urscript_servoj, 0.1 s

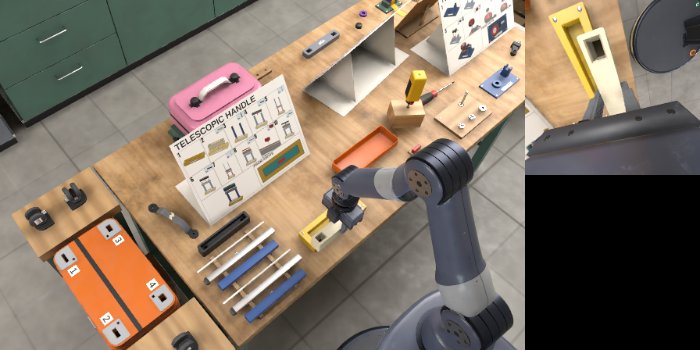R joints 5 42 99 0 39 85, 469 -37 928, 0 0 -100, -100 1 0, 33. Torso joints 587. Base. Camera 109 549 2189, 42 -35 -84, -65 -76 0
servoj([0.0901, 0.7375, 1.7271, -0.0046, 0.6769, 1.4909])
rq_move(178)
set_torso([0.587])
set_base([0.000, 0.000, 0.0000])

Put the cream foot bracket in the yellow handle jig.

servoj([0.1211, 0.7937, 1.6543, -0.0063, 0.6934, 1.4545])
rq_move(255)
set_base([0.000, 0.000, -0.0002])
